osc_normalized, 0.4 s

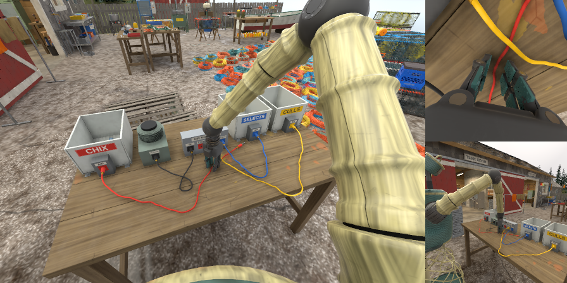R 713 -130 841, -1 0 -100, -71 -71 1, 30. Base. Head -11 40. Camera 134 -16 1490, 75 -15 -64, -19 -98 0

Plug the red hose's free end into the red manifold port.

[0.001, 0.004, -0.006, 0.000, 0.000, 0.000, 0.99, 0.000, 0.000, 0.000, 0.000, 0.000]
